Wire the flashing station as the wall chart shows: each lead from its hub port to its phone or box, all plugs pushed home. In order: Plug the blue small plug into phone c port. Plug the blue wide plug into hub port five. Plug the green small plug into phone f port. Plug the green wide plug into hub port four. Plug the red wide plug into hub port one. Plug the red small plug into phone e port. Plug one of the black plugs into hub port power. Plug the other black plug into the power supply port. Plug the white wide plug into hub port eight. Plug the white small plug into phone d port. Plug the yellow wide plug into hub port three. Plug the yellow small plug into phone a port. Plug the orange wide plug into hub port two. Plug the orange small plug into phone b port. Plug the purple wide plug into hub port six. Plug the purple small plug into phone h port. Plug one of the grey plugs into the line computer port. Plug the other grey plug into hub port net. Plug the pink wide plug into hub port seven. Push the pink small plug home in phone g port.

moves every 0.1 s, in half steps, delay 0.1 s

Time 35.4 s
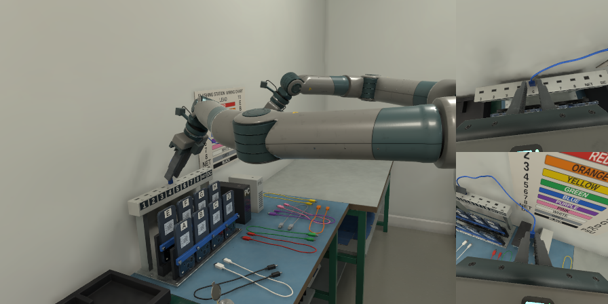C513 R516561581439577519530500595012e641517588 L448577517450582528549500587027e515530419

R486504462502504502500 L533422463497500496500
R474510435503506504500 L535432442497500492500
R458518401503510506500 L541450413494500487500
R448522377503514508500 L549472387491500483500
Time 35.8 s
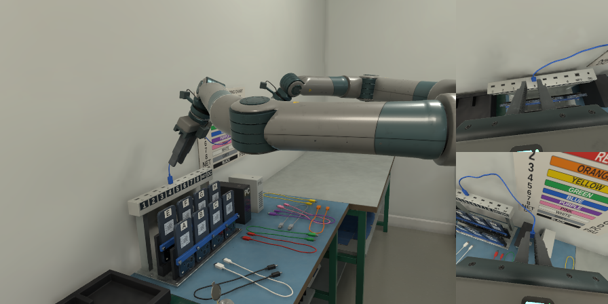C513 R514562576438576520532500595012e637517586 L454564512451583527549500587027e512524413

R442524361503516508500 L557486370489500479500
R441524355505516509500 L561496361488500478500
R443526355505514509500 L563498357486500478500
R443526357505514509500e378516418 L563498357486500478500
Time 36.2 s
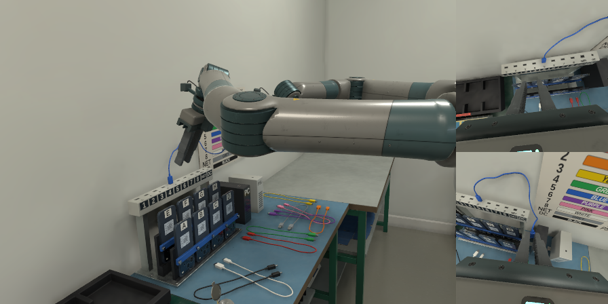C513 R505566553437573528540500592012e620518579 L462561491459588523549500587027e509521395

R444524359504516510500e376514406 L565496358486500476500e498506399
R444526361504516510500 L565496358486500476500
R448532373503514508500 L565498358486500476500
R455540392505510507500 L563498361486500478500
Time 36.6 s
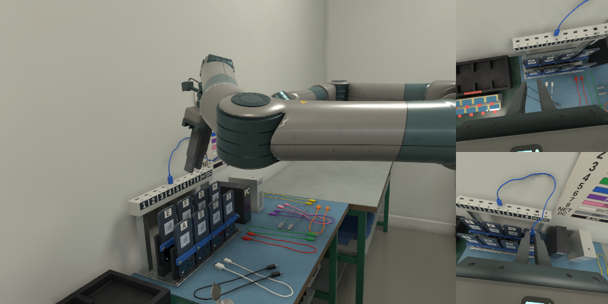C513 R493572526436568536549500587012e594522559 L475560464472595516549500587027e508521371

R467552428503508506500 L562498367486500478500
R478562461 L558496378489500479500e518482410
R488570488500502502500 L548498403489500483500e519476424
R494570499 L536496434492500487500e514486447
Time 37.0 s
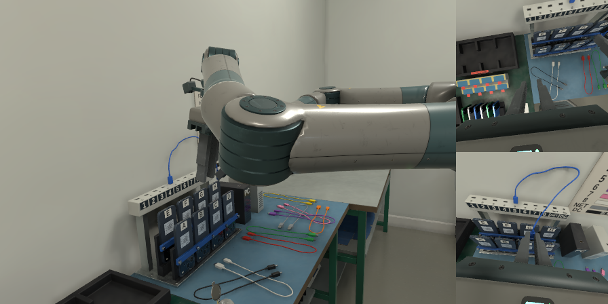C513 R487580514437566541553499585012e587527550 L483560444482598510549500587027e510521358

R496556503 L523498464e506496477
R496540503 L510498484
hold
R502508502
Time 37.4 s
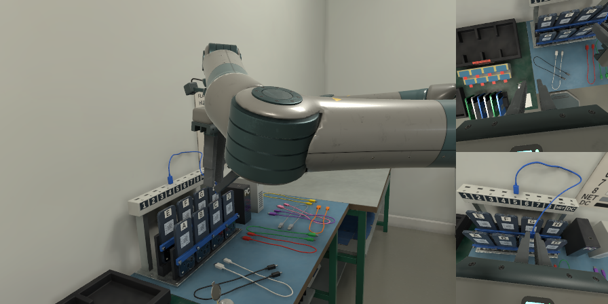C513 R486590514436566541554499584012e586533548 L488560435488599507549500587027e512518351

hold
R504498501
hold
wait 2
L504498501
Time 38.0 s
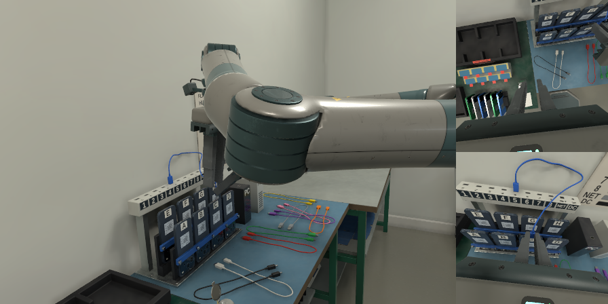C513 R486592514436566541553499585012e586534548 L487560435488599507549500587027e512518351

R505496503 L505498503
R505496505 L505498505
hold
hold
hold
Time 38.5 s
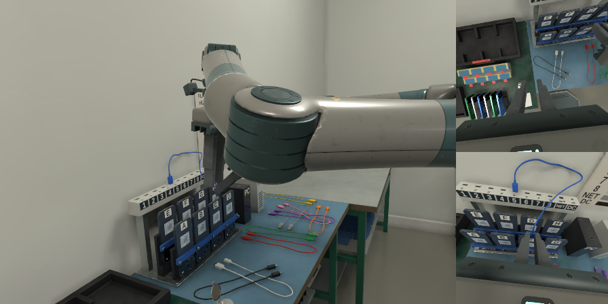C513 R486592514436566541553499585012e586534549 L488560435488599507549500587027e512518351

R500506502498490500500
R498514502498480500500
R495518507498482500500
R491516509 L504496501
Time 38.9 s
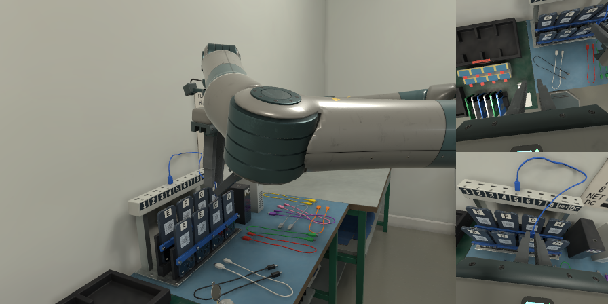C513 R485593515434566536548500588012e588534550 L488560435488599507549500587027e512518351

R491510507
R491506505500498500500
R494502503
R498502502
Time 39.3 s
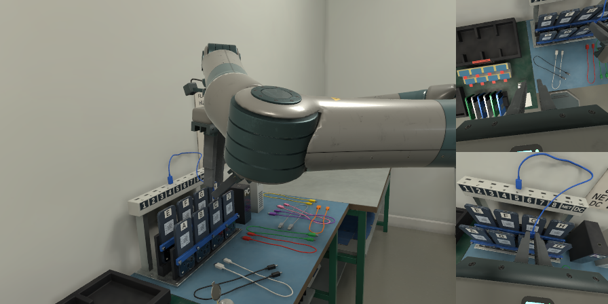C513 R483595516433566534545500589012e589535552 L488560435488599507549500587027e512518351

R499504504
R499508504
R500514502500500502500
R500518502503500504500
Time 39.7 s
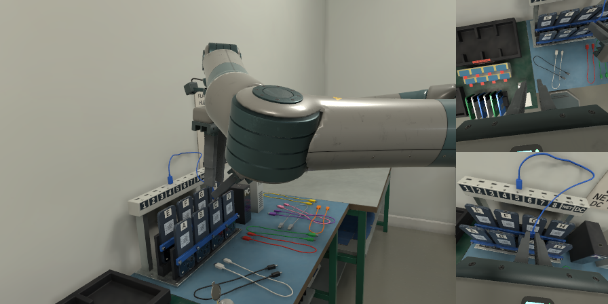C513 R483596516432566533545500590012e589536552 L488560435488599507549500587027e512518351

R502520502503500506500
R504522501503500506500
R504524501
R504528501500500500500
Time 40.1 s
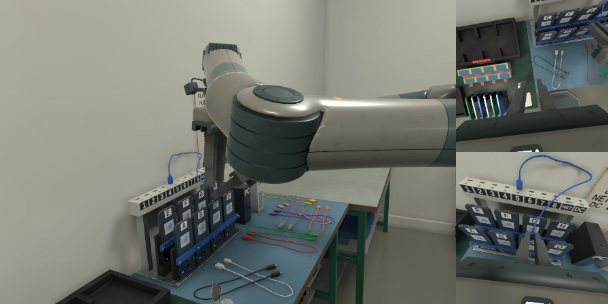C513 R483596516429561535545500589012e589538552 L488560435488599507549500587027e512518351

R502528502500500498500
hold
hold
hold
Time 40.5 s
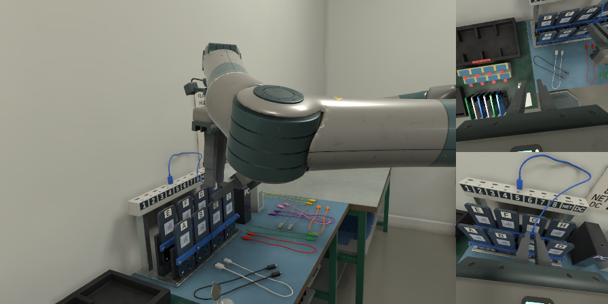C513 R483597516428560536545500589012e589539552 L488560435488599507549500587027e512518351

R504514501
R504508499
R504502499
R504498499
R504496499
hold
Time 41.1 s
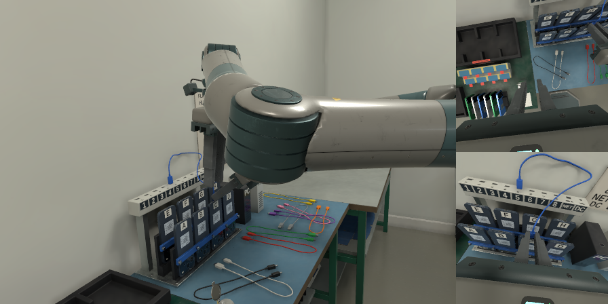C513 R483597516429561535545500589012e589538552 L488560435488599507549500587027e512518351

hold
hold
L504510501503502506519
R504496499500500500511 L504524501508504511500
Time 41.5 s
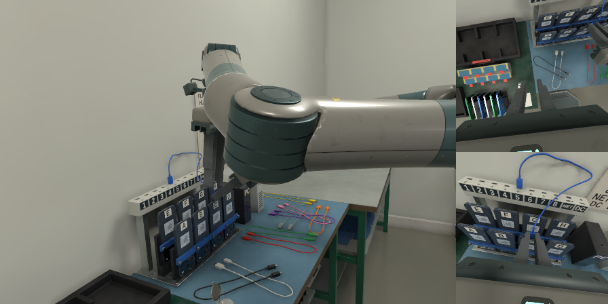C513 R483597516429562535545500589012e589538552 L488560435487599507549500587035e512518351

R504498499 L506550499514506522500
L506568501519508531500
R508494497 L508582501524510537500
R513486494 L509582503524510537500
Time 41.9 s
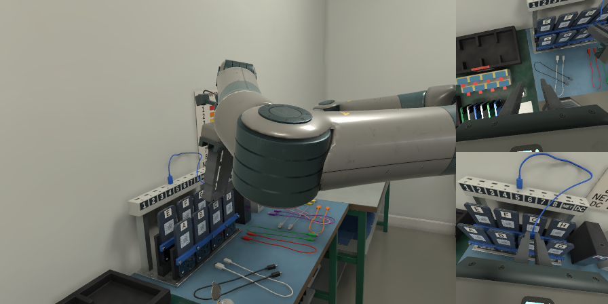C513 R483597515429561535545500589019e589538552 L488569435474595515552500585046e514523344

R525472490 L509566503521508529500
R536456486 L509546503516506522500
R542438483
R546424481500500498500 L504508501
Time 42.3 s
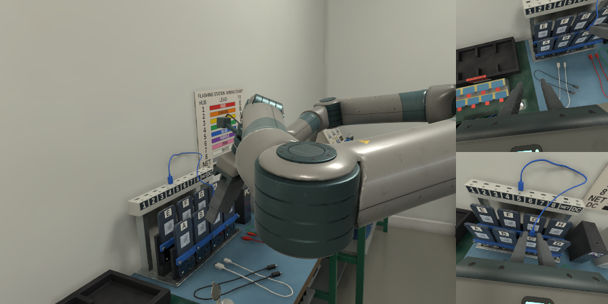C513 R487592513429562535545500589023e590536553 L489581435460587527556500583046e519532334

R556426481495500491503
R569438487491500481500
R593478500482502462500
R615520510473502443500
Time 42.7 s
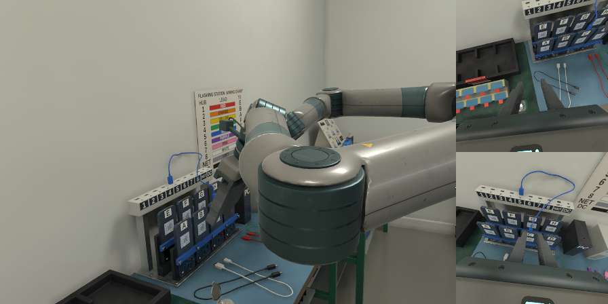C513 R497581510434567533545500590026e592527556 L489581435459587528556500583046e520533332

R635558519462500427500
R645576522456500416500e543524544
R652584525454500412500
R653582523454500410500
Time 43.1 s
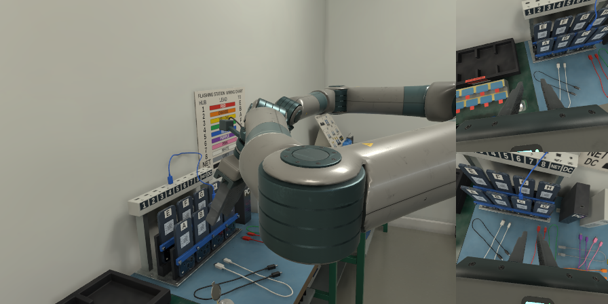C513 R520590514469594516545499589026e599525563 L489581436459587528556500583046e520533332

R655580522453500408500
R653574523454500410500
R645572524454500414500
R633574524459500421500e505570495
